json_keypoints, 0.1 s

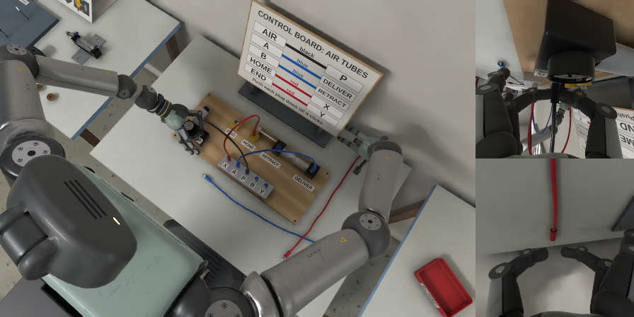R 761 -334 46, 40 8 -91, -2 100 8, 18, tips 0 -19 129, 23 102 129, 0 17 131, -23 103 129. L 454 177 69, 21 -75 -63, 96 27 0, 6, tips 0 13 128, 23 -77 145, 0 -11 130, -23 -79 145. Base. Camera 177 -206 1182, 23 19 -95, 60 -80 -1
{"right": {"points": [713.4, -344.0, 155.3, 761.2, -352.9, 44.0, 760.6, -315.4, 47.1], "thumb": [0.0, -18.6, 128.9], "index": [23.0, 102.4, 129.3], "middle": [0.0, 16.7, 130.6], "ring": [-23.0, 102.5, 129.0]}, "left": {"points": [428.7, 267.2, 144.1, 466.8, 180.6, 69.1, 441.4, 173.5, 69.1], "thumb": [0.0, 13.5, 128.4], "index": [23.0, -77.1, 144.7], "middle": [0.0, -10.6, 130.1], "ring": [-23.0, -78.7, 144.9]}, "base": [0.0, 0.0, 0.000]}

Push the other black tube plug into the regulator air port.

{"right": {"points": [713.4, -343.2, 147.2, 761.2, -352.0, 35.8, 760.2, -314.0, 38.9], "thumb": [0.0, -18.5, 128.9], "index": [23.0, 102.2, 129.9], "middle": [0.0, 16.8, 130.5], "ring": [-23.0, 102.7, 128.7]}, "left": {"points": [427.2, 267.7, 144.5, 462.3, 180.1, 69.7, 443.1, 174.7, 69.7], "thumb": [0.0, 2.5, 121.4], "index": [23.0, -77.8, 144.8], "middle": [0.0, 6.4, 119.1], "ring": [-23.0, -77.7, 144.9]}}
